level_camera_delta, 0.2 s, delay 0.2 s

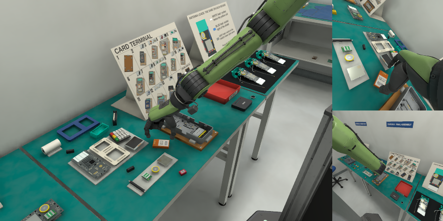R -19 579 684, 0 100 0, -100 0 9, 43, tips 15 7 124, 15 87 125, 6 44 74, -10 40 66. Base. Camera 1443, 0 57 82, 100 0 0

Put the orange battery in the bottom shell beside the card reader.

R502503499500500500493t500504500i500496500m500500500r500500500 B500500500
